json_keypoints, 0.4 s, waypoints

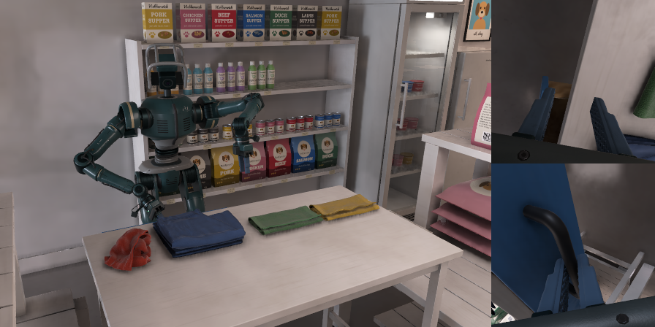R 521 -182 814, 67 36 -65, -69 0 -72, 12. L 583 175 1049, 18 1 -98, 98 0 18, 42. Base. Camera 2247 -676 1723, -84 43 -33, 45 89 1
{"right": {"points": [440.2, -225.5, 891.5, 531.9, -182.3, 825.4, 509.8, -182.4, 802.4]}, "left": {"points": [562.0, 173.8, 1167.5, 613.7, 175.4, 1054.9, 552.6, 175.3, 1043.9]}, "base": [0.0, 0.0, 0.000]}

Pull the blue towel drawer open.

{"right": {"points": [390.3, -225.8, 893.7, 477.3, -181.6, 823.1, 463.3, -181.5, 808.8]}, "left": {"points": [560.3, 173.7, 1168.6, 612.3, 175.3, 1056.1, 551.2, 175.3, 1045.0]}, "base": [0.1, 0.1, 0.000]}
